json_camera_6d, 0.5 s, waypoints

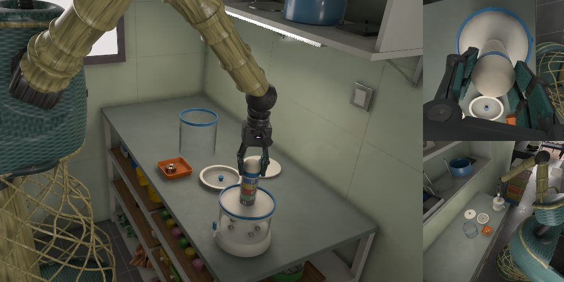R 123 80 1157, -6 88 47, -100 -5 -4, 53. Base. Camera 884, 7 -88 -47
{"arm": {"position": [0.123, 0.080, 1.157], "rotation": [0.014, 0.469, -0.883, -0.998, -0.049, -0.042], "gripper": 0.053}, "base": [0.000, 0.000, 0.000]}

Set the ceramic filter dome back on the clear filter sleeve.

{"arm": {"position": [0.123, 0.078, 1.156], "rotation": [0.020, 0.461, -0.887, -0.998, -0.047, -0.047], "gripper": 0.070}, "base": [0.000, 0.000, 0.001]}
